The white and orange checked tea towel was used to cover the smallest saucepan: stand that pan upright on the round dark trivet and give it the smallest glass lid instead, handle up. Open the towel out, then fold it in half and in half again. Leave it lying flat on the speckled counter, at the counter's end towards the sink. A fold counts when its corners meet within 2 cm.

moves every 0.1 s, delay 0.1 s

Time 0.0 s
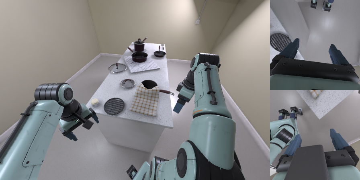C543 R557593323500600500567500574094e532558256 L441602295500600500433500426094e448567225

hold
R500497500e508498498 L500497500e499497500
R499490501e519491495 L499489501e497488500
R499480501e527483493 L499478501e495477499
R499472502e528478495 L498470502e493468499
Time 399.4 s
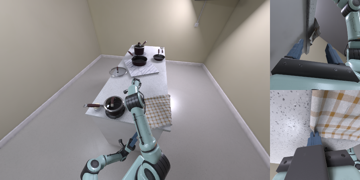C543 R490676393482598488553499415003e497595329 L501693320554429545484439423070e432677265

L503497507511501500500
L504497510515502500500
L505498511517502500500e546503516
L505498509515502500500e559491524
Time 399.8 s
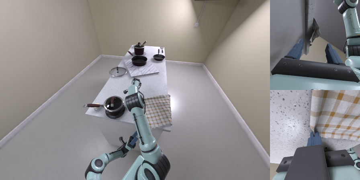C543 R490676393482598488553499415003e497595329 L503693323555423533482451415070e440679268

L504496505511501500500e549487521
L502494502507500500500
R500500500 L500496501
hold
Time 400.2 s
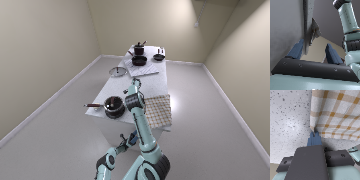C543 R490676393482598488553499415003e497595329 L504691324555420524481460410070e453676273

hold
hold
hold
L502496500500500499500
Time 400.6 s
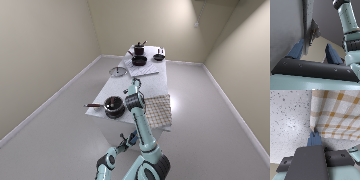C543 R490676393482598488553499415003e497595329 L504691324555420524481460410070e453676273

L504492500501500498500
L506488501501499497500e498496502
L507486501501499496500e497497501
L507485500501499496500e495496501
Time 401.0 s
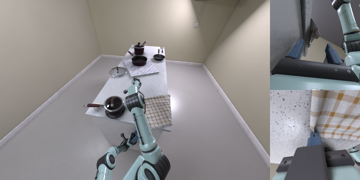C543 R490676393482598488553499415003e497595329 L505688324553418524481461410070e452675273

L507485499e495495502
L507486499502500498500e496495501
L507486499e496495502
L507487499502499499500e496495501
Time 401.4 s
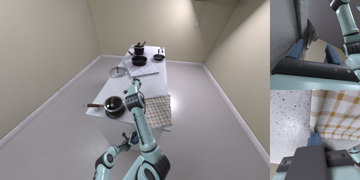C543 R490676393482598488553499415003e497595329 L508683324550416522480464409070e451673274

L506487499e494494502
L505488499502500499500e496496501
L505489499e496497501
L504493499
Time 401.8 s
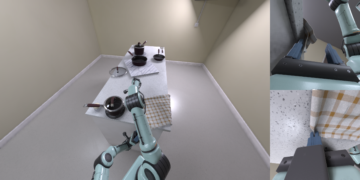C543 R490676393482598488553500415003e497595329 L510679324549415521480465408070e449671274

L502496500501500500500
hold
hold
hold
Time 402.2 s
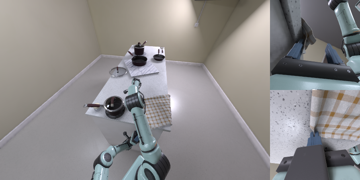C543 R490676393482598488553499415003e497595329 L510678324549415521480466408070e449671274

L500498501497500501500
L500497501494500501500
L500495502488500502500
L500494503484500503500
L500493504481500504500
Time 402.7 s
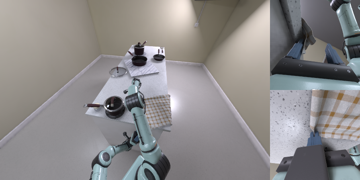C543 R490676393482598488553499415003e497595329 L510677324550418528480458411070e444667275

L499493504480500505500
L499493504479500505500
L498494505479500505500
L498494505479500504500
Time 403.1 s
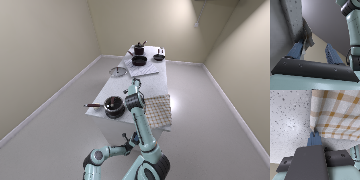C543 R490676393482598488553499415003e497595329 L510674325555430546483437424070e435657275

L499494505479500504500
L499494505480500504500
L499495504480500505500
L499496503484500504500
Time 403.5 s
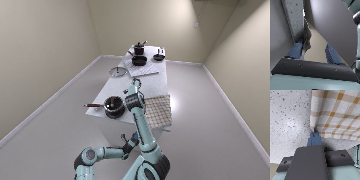C543 R490676393482598488553499415003e497595329 L510673327558446562487420442070e428647274

L499497502488500503500
L500498502493500501500
L500499501
hold
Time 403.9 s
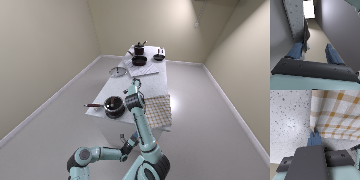C543 R490676393482598488553499415003e497595329 L509672328559457568490412454070e426641273

hold
L499500500501503502500
L498500500501507504500
L497500500502513507500
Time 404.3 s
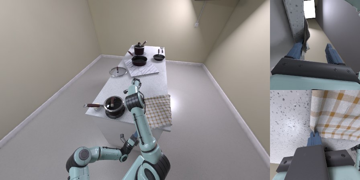C543 R490676393482598488553499415003e497595329 L509672328562458566490412454070e426640273

L497499500502517509500
L497499500502517509500
L498499500501514507500
hold
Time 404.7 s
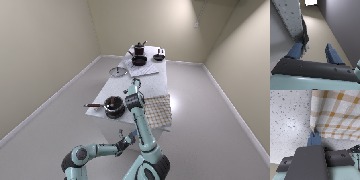C543 R490676393482598488553499415003e497595329 L508671328577463553490412454070e425633272

L500500500500504502500
hold
hold
hold
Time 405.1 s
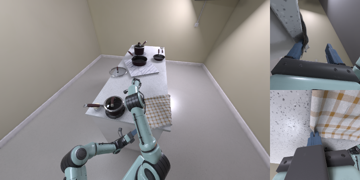C543 R490676393482598488553499415003e497595329 L508671328579465550490412454070e426631272

L497502498499499500500
L494505495497499500500
L490508492495499500500
L488509490494499501500
L487510489493498501500
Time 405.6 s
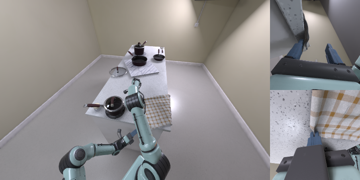C543 R490676393482598488553499415003e497595329 L506673325579467552490410458070e424631271

L486511489493498501494
L488510491491498501500
L491508494490498501483
L497505500486498502500
